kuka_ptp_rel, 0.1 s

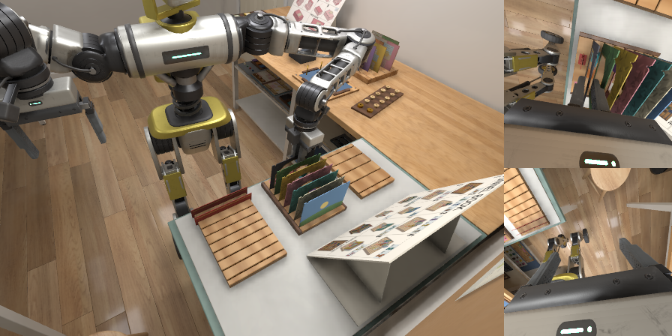R joints -6 119 29 126 -54 89 -135, 298 -286 340, 0 0 -100, 0 -100 0, 110. L joints 76 70 -87 132 79 -85 -21, 318 253 127, 0 0 -100, 99 13 0, 14. Torso joints 437. Base. Camera 795 -110 700, -62 27 -73, 38 92 2

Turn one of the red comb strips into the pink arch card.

L: PTP_REL {A1 1.22, A2 0.14, A3 1.11, A4 0.29, A5 1.84, A6 -1.40, A7 -0.02}
